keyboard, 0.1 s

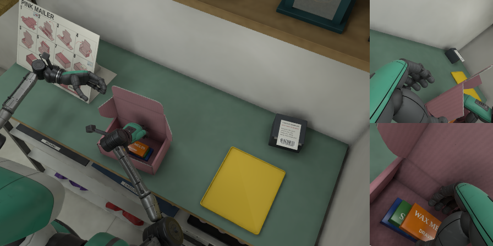R -186 1153 654, 0 100 1, 41 -1 91, 62, tips 15 8 124, 21 85 125, 4 85 125, -12 85 122, -28 86 109. L -322 1035 794, 63 20 -75, -74 -12 -66, 62, tips 15 -8 125, 21 -86 126, 4 -85 125, -12 -86 121, -27 -88 109. Base. Camera 1208, 1 84 54, 100 -1 0

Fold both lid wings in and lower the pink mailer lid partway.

R> d1 r16 s5 j1
